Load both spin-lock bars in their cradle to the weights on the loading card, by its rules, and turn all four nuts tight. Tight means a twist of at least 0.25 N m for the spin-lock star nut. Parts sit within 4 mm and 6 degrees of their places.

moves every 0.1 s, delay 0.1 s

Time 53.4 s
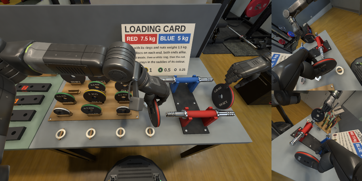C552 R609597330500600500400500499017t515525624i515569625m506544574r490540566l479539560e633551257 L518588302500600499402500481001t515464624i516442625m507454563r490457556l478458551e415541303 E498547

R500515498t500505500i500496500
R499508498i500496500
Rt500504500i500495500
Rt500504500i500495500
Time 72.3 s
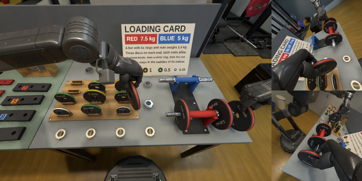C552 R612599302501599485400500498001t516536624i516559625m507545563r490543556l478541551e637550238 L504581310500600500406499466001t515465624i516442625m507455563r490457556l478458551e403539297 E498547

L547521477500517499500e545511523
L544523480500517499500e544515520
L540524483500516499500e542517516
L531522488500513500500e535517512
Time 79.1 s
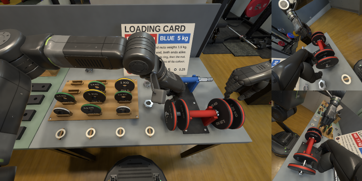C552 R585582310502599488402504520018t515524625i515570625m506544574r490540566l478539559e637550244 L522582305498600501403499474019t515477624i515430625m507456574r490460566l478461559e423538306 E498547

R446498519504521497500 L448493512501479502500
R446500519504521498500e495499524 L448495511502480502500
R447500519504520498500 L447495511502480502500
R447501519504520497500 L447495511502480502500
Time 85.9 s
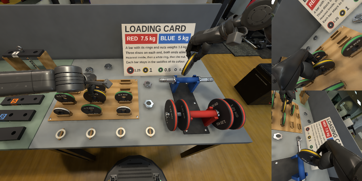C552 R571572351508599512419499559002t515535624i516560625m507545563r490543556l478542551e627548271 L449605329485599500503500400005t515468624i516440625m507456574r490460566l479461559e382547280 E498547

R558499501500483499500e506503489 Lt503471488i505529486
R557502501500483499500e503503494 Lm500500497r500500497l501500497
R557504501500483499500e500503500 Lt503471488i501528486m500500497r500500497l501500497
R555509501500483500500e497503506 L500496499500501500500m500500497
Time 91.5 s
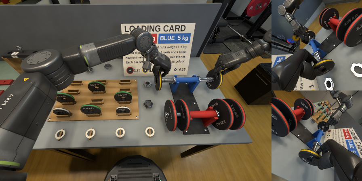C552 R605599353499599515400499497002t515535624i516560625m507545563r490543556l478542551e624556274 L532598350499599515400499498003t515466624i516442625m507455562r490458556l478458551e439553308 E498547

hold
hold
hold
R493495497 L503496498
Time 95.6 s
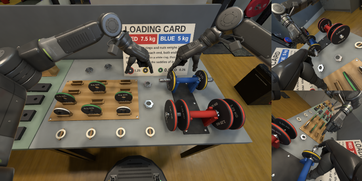C552 R549586347506600500400506497071t515488623i515605624m507543574r490540566l479540559e612552290 L499586344500600501400500499072t515512623i515395623m506457574r490460566l479461559e410550302 E498547

R440506490494501497500 L441505493495500500500e462507479
R441507490494501497500 L441506492495500500500
R441508490494500498500 L442505492495499500500
R441509490494500498500 L442506492495499500500
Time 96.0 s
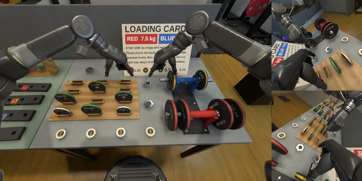C552 R523590342510599490400510498072t515488623i515605624m507543574r490540566l479540559e599553301 L473589341500600494400500498072t515512623i515394623m506457574r490460566l479461559e395554292 E498547

R442511489494501498500 L443507492495500500500e473504477
R442512488495501498500 L443508492495500500500e475502477
R443514488495501498500 L443507492495500500500
R446515489495500498500e454503515 L443508492495500500500
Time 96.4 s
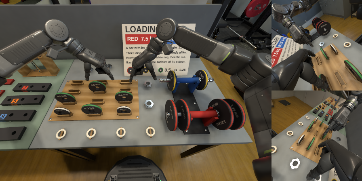C552 R503594338513598483401512498072t515488623i515605624m507543574r490540566l479540559e583554308 L454592338501599489400501498072t515512623i515394623m506457574r490460566l479461559e385555283 E498547

R451516488495500498500e456504511 L443508492495500501500
R461514490496500499500e464504507 L443510492495500501500
R474510492497500499500 L444509492495500500500
R487506495 L447511491495500500500
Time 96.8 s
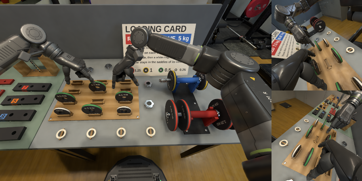C552 R485601334516596477401515497071t515488623i515605624m507543574r490540566l479540559e568556312 L431596336501598482400501497072t515512623i515394623m506457574r490460566l479461559e379556275 E498547

R496502497 L451511492495500501500
L462510493496500501500
L474507495
L486503496
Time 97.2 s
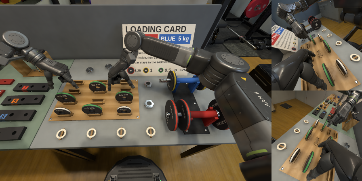C552 R483602333516596476401516496071t515488623i515605624m507543574r490540566l479540559e567556312 L413601333501597476400501497072t515512623i515394623m506457574r490460566l479461559e377558271 E498547

hold
hold
hold
hold
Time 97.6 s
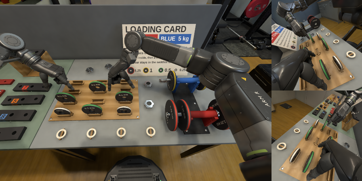C552 R483602333516596476401516496071t515488623i515605624m507543574r490540566l479540559e567556312 L410602332501597476400500497072t515512623i515394623m506457574r490460566l479461559e376558271 E498547

L501498499499500500500
R502499499
hold
L501499499
R502499499
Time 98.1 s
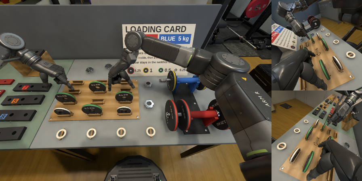C552 R483602334516596476401516497071t515488623i515605624m507543574r490540566l479540559e567556312 L410601332501597475400500497072t515512623i515394623m506457574r490460566l479461559e377558271 E498547

hold
hold
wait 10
R502506498 L501505498
R504513496500501500500 L502513495
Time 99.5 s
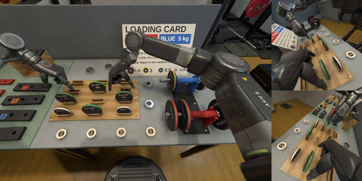C552 R483602333516596476401515496071t515488623i515605624m507543574r490540566l479540559e568557312 L410602332501597475400501497072t515512623i515394623m506457574r490460566l479461559e376558271 E498547

R506524493 L503525492e497506494
R508529492500501501500 L503530491501500501500
R507526492 L503526492
R505515495t500503501i500498501 L502515495t500497501i500509502
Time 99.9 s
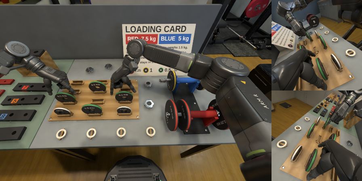C552 R485613331515596475401515498071t515488623i515605624m507543574r490540566l479540559e571563311 L411613329500597476400500497072t515512623i515394623m506457574r490460566l479461559e375561268 E498547

R502506497t500508502i500493502 L501506497t500492502i500511502
R501503498t500512501i500489501 L500503498t500489501i500510501
R501502498t500505501i500495501 Lt500494501i500502501
Rt500509502i500491502m500500498r500500498l500500499 L500501499t499500500i500503501
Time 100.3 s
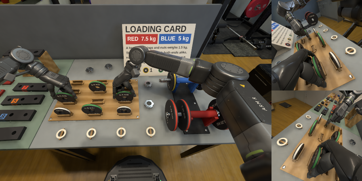C552 R486615330515596476401515498061t515495624i515598625m507543574r490540566l479540559e572564310 L411615329501597476400500497061t515504624i515401624m506457574r490460566l479461559e375562268 E498547

R501500499t500522503i501479503m500500497r500500497l500500497 Lt500491502i501516502m500500499r500500499l500500499
Rt501531502i502469502m500500497 Lt500478502i501528501m500500497r500500497l500500497
Rm500500497r500500497l501500498 Lt501466501i502537499l501500497
Rt501534501i501467501m500500497r500500497l501501498 Lt501466501m500500497r500500497
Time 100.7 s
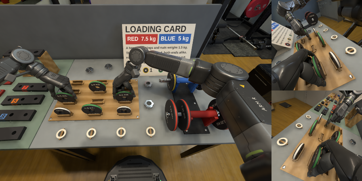C552 R486615330515596476401515498059t516496625i516596626m507543571r490540563l479540556e571564310 L411615329501597476400500497059t515504625i515403625m506456572r490460563l479461557e375562268 E498547

Rm500500497l501501498 Li502536499m500500497r500500497l501499497
Rm500500497r500500497l500500498 Lm500500497
Rm500500497l500500498 Lm500500497r500500497l500500498
Rm500500497r500501497l500500498 Lm500500497r499500497l500500498
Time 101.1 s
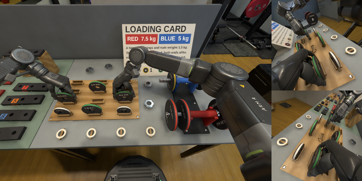C552 R486615330515596476401515498059t516496625i515596626m507544567r490540559l479540554e571564311 L411615329501597476400500497059t515504625i515403625m507456568r491460560l479460554e375562268 E498547

hold
R502497499t500533501m500501498r500501498l500501498 L500496499m500500497r500499498l500499498
R502491499 L500490499500499500500
R506479499500502500500 L503478498499497501500
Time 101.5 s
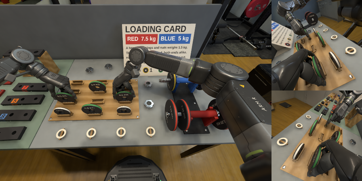C552 R486614330515596475401515498059t515496625i515597626m507544564r490541557l478541551e572564310 L411614328501597476400500497059t515504625i515403625m507456565r490459557l479460552e375561267 E498547

R512464498500506500500m500501499r499501499e515479500 L508464498499493501500m500499498r499499499l500499499
R523453496500510500500e526474497 L517454496499489502500
R534452494500513500500e536474492 L525450493498485502500
R543457493500514500500e543478486 L536455491497482502500t502466500r500499499
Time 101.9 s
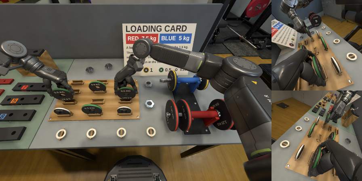C552 R494599329512596474402515509059t514496625i515597626m507545563r490542556l478541551e583555308 L416599327502597474401497483059t515504625i515404625m507455563r490458557l478459551e373556264 E498547

R549464493499515500500e547482481 L544465489497481502500
R553469492499515500500e549485476 L551476488497480503500
R556473492499515499500e550488471 L554483487497480503500
R557476491499515499500e548488467 L556489486497480502500
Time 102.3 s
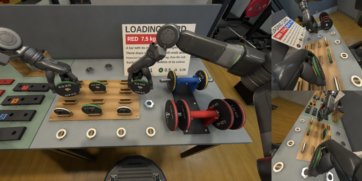C552 R513588326507596471406516529059t514496625i515597626m507545563r490542556l478541551e602549299 L434589323505596471409492458059t515504625i515404625m507455563r490458556l478459551e371553263 E498547

R558478491499516499500t503533501r500501499 L557494486497480502500
R557480490499515500500 L557497486497480502500e508494515
R558481491500515499500 L557499486497480502500e512493521
R559484491500515499500 L557502486497480502500e516492526
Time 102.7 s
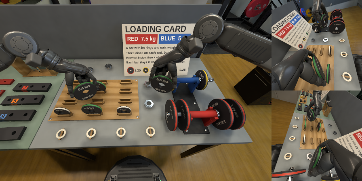C552 R536580323501595470414516548059t515496625i515597626m507545563r490542556l478541551e619546284 L457589318510595469424487436059t515504625i515404625m507455563r490458556l478459551e374551268 E498547

R560485490499515499500 L557505486496480502500
R559486490499515500500 L556505486497480502500
R559488490499515499500 L556507486497480503500
R559490489499515499500 L555508486497480503500
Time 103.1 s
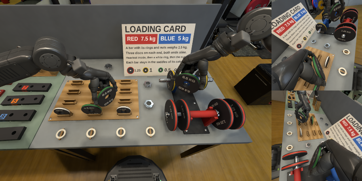C552 R556576320496595470425517563059t515496625i515597626m507545563r490543556l478541551e631547265 L476591313514594469441482421059t515504625i515404625m507455563r490458556l478459551e383549282 E498547

R559491489499515499500 L555510487497479502500
R559493489500515499500 L554511487497479502500e552496541
R559495489500515499500 L554512487497480502500e560497539
R559497488500515499500 L554513487497480502500e566499535
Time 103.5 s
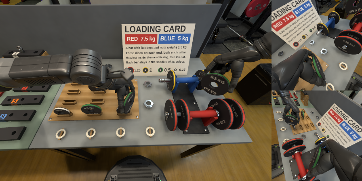C552 R582574316490595471442518579059t515496625i515597626m507545563r490543556l478541551e636548246 L501597308519593469468476408059t515504625i515404625m507455563r490458556l478459551e404548299 E498547

R559500487499515499500 L553515487497480503500e570503530
R557504487499515499500 L550516488497480502500e569505523
R556510487499516499500 L546517489497482502500e565508516
R551517486500516499500 L536514492498486501500e552508509
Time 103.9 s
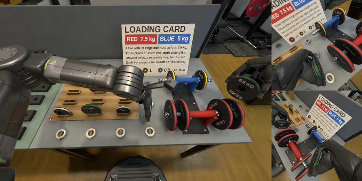C552 R605576311484595473460519590059t515496625i515597626m507545563r490543556l478541551e637549231 L521604303524593471494472404059t515504625i515404625m507455563r490458556l478459551e430549308 E498547

R544525485500515499500 L524509495499490501500e537505504
R530534486500515499500 L511504497
R515543488500515499500e496501470 L504500498500498500500
R499546490500515499500e496502476
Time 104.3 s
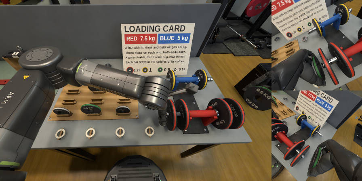C552 R618587307480595476477519595059t515496625i515597626m507545563r490543556l478541551e636549218 L528607302525593472503471404059t515504625i515404625m507455563r490458556l478459551e439551309 E498547

R487545493500514499500
R483535496500511499500
R485524497500508500500
R490511499
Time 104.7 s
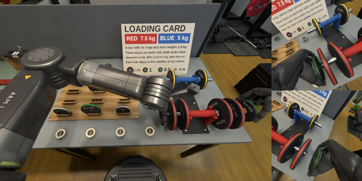C552 R614604304477595479494520598059t515497625i515597626m507545563r490543556l478541551e635549213 L529607302525593472503471404059t515504625i515404625m507455563r490458556l478459551e439551309 E498547

R495503499500502500500
hold
hold
hold
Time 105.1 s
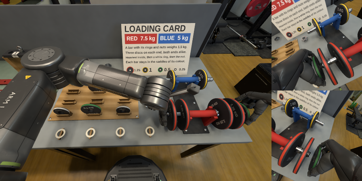C552 R612607304476595480497520598059t515497625i515597626m507545563r490543556l478541551e635548213 L529607302525593472503471404059t515504625i515404625m507455563r490458556l478459551e439551309 E498547

hold
hold
R497497500 L499498501t503466501r500499500
hold
hold
R499497500
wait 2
R498496499 L499497499
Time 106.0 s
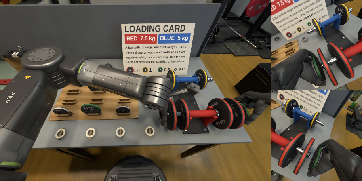C552 R612607304476595480497520598059t515497625i515597626m507545563r490543556l478541551e635548213 L529607302525593472503471404059t516504625i515404625m507455563r490457556l478459551e439551309 E498547

R496496499 L501495498
R495496499 L502494498
R494496499 L504495499
R494496499 L505497500
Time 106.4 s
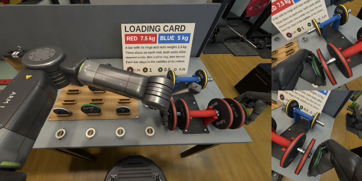C552 R610606304476595480497520598059t515497625i515597626m507545563r490543556l478541551e635548213 L530606302525593472503471404059t516504625i515404625m507455563r490457556l478459551e441551310 E498547

R493496499 L505497499
R494496499 L505498499
R494497499 L505498500
R494497499 L504498500
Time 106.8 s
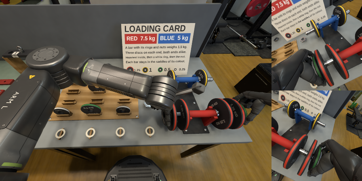C552 R608606304476595480497520598059t515497625i515597626m507545563r490543556l478541551e635548213 L533606302525593472503471404059t516504625i515404625m507455563r490457556l478459551e443551310 E498547

R493498500 Lt501466500
R493497500
R493497499
R495497499
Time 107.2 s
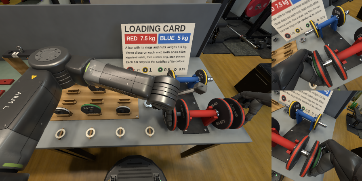C552 R606606304476595480497520598059t515497625i515597626m507545563r490543556l478541551e635548214 L533606302525593472503471404059t515504625i515403625m507455563r490457556l478459551e444551310 E498547

hold
hold
R492497499 L505497500
R485497499 L512497500
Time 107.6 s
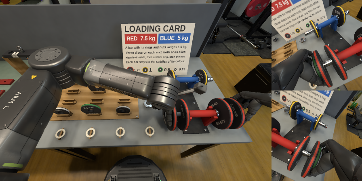C552 R605606304476595480497520598059t513497625i514597626m507545563r490543556l478541551e635548214 L534606302525593472503471404059t513504625i514403625m507455563r490457556l478459551e444551310 E498547

R477497499 L520497500
R474498499 L524497500
R477498499 L520497500t507467501
R485497499 L513497499
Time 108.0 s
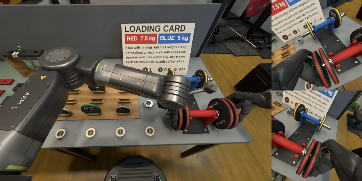C552 R597606304476595480497520598059t513497625i514597626m507545563r490543556l478541551e636548216 L542606303525593472503471404059t512504625i514404625m507455563r490457556l478459551e452551309 E498547

R491497499
R494499499t504525502i502475502 L503499499t505475502i502527501
R497499499t502508501i501492501 L499499499t501492501i501509501
R499499499t501499500i500501500 L498499499t499500500i500499500
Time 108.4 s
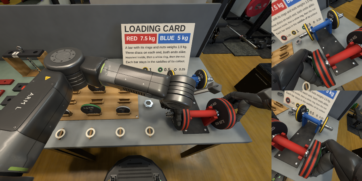C552 R596606304476595480497520598060t512496625i513598626m507545563r490543556l478541551e636548216 L542606302525593472503471404060t513504625i514402625m507455563r490457556l478459551e453552309 E498547

R500498499 Lt499501500i500499500
Rt500498500i500501500 Lt499502500i500499500
Rt500498500 Lt499502500i500499501
Rt500497500i500501500 Lt500504499i500494499m500500502r500501501l500501501
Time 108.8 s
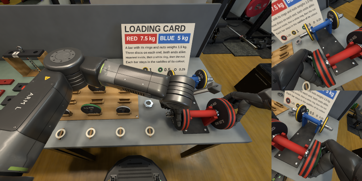C552 R596606304476595480497520598065t512493624i513601625m507545563r490543556l478541551e636548216 L543606303525593472503471404064t512507624i514400625m507455563r490457556l478459551e453552309 E498547

Ri501501500 Lt502504499i501494499m500501506r500500503l501502503
Lt502504499i501497499r500502506l500502505
Lt502502500m500500506r500501503
Lm500500506r500503504l500500502
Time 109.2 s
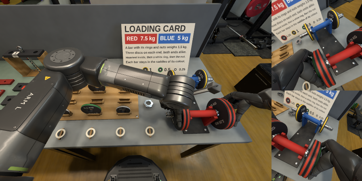C552 R596606304476595480497520598067t512492624i514602625m507545563r490543556l478541551e636548216 L542606303525593472503471404069t514511623i515397625m507456569r490459561l478461556e453552309 E498547

Lt501500500r500502503l501500502
Li501497499
Li501496499m500500501r500500502
R499498500 L498498500l500500502
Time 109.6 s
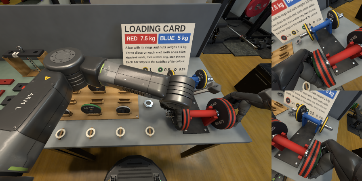C552 R596606304476595480497520598067t512492624i514602625m507545563r490543556l478541551e636548216 L542606303525593472503471404069t514511623i515397625m507456574r490461564l479461557e453552309 E498547

R501494501i500499500 L496494501r500499502e498494500
R503487502t500502501i500497501e500504500 L493489503i499500500l500500502e493491501
R501476506500497500500t501498500i500501500m500499503r500499502l500499502 L485481507500503499500t501501500i499500500e484488501
R495467508500493500500t502497499i501504499m500499506r500499503l500499503 L477477512501506499500
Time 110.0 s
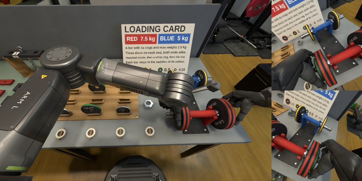C552 R597602305476595480496520598066t512492624i514601625m507545564r490542556l478541551e636549217 L540603304525593472502471404071t515511623i515395624m507456574r490460566l479461560e450549310 E498547

R480464511500489500500r500498507l501497504 L469477516502511498500
R464468511500486500500t502497499i501503499m500500506r500499506l501499505 L463482519502515498500
R450476510500484500500m500499505 L460488520502518497500
R443483508501483500500t501499500i500501499m500499504r500500502l500500503 L459493521503519497500
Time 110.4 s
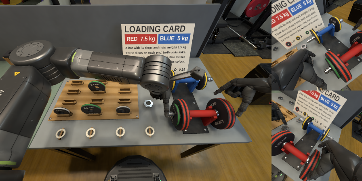C552 R583589309481595475476520595070t515488623i515603625m507544572r490541563l479539557e638549229 L525595312522593470480474406071t515512623i515395624m507456574r490460566l479461560e432547309 E498547

R440489507501483500500r500500502 L459496521503520497500
R439493506500483501500m500500501r500500502l500500502 L459497521503520497500
R439495505500484501500r500500502 L459498521503520497500e455505483
R438496504500484501500e486497557 L459498521503520497500
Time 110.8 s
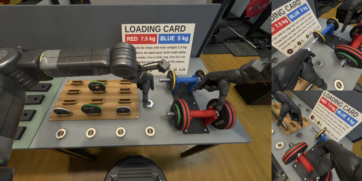C552 R563587311485595472457519588069t515488623i515601625m507543574r490540565l478539559e636549249 L511595319518593468457478412071t515512623i515395624m507456574r490460566l479461560e412550303 E498547

R437497504501483501500e481495558 L458498521503520497500
R438499504501483501500e477495557 L458500520503520497500
R438499504501483501500 L458500520504520497500
R438500503501484500500 L458500519504521497500
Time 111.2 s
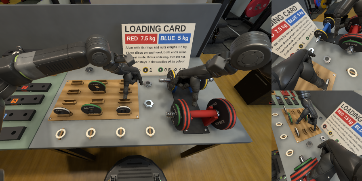C552 R536586313492595470435518574069t515488623i515601625m507543574r490540566l478539560e627547272 L493594328513594468432485428071t515512623i515395624m507456574r490460566l479461560e399553295 E498547

R438501503501484501500 L459501519503521497500
R438502502500483501500 L459501519503520497500
R439503502500483501500e452500547 L459502519503520497500
R439504502501483500500e448499543 L458502519504520497500
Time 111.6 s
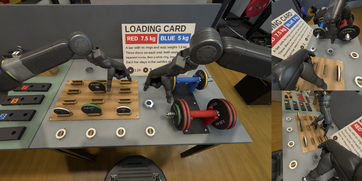C552 R515587314498595469422518559069t515488623i515601625m507543574r490540566l478539560e610547293 L478595335509595469416490446071t515512623i515395624m507456574r490460566l479461560e393557290 E498547

R439504502501484501500e445501538 L458503519504520497500
R438505502501484501500e442504534 L459503518504520498500
R440506501501484501500e442505528 L460505518503521498500
R440507501501483501500e441506523 L461505518503521498500
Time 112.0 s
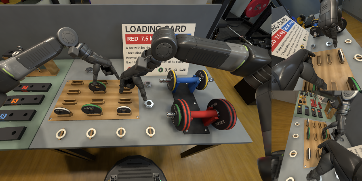C552 R491590315505595470410517540069t515488623i515601625m507543574r490540566l478539560e587548307 L462597343504596471405495470071t515512623i515395624m507456574r490460566l479461560e393560289 E498547

R440508501501483501500e439508518 L463507516503519497500
R440511500501484501500e435510514 L467508514503517498500
R442512499501484501500e436511508 L475507510503513499500
R443514499501484501500e436511503 L485504506502508499500
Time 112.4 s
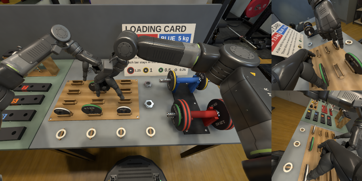C552 R467594315511595472403517519069t515488623i515601625m507543574r490540566l478539560e562551313 L449601349502597474400500493071t515512623i515395624m507456574r490460566l479461560e396561292 E498547

R447515498501485501500e439506498 L493501502501504500500
R453517498501486501500e443502495
R466513499501489501500e458501493
R479509499500493501500e472504494
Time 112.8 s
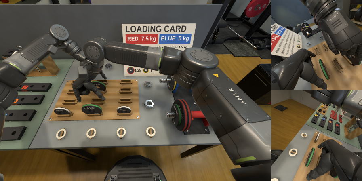C552 R448601315516596475401516499069t515488623i515601625m507543574r490540566l478539560e540553311 L447601350501597475400500497071t515512623i515395624m507456574r490460566l479461560e397561292 E498547

R490503499
hold
hold
hold
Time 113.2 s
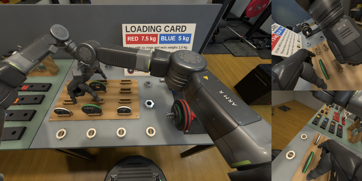C552 R445602315516596475401516497069t515488623i515601625m507543574r490540566l478539560e537554310 L447601350501597475400500497071t515512623i515395624m507456574r490460566l479461560e397561293 E498547

hold
hold
R503500499 L502498499
hold
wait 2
